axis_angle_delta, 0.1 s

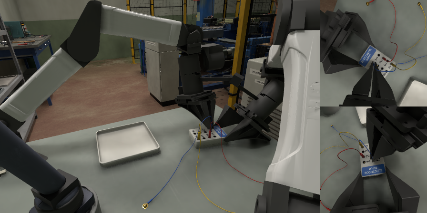R 359 -170 23, -43 50 -75, 77 64 -2, 60. L 346 -141 44, -17 -26 -95, -89 46 3, 5. Camera -100 -234 313, 79 44 -43, 47 -88 -4

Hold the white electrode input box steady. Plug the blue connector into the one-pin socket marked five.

right position: 0.0 0.0 0.0; gripper: 5.0
left position: 0.0 0.0 -0.1; rotation: -0.92 0.34 0.19 0.2; gripper: 0.0
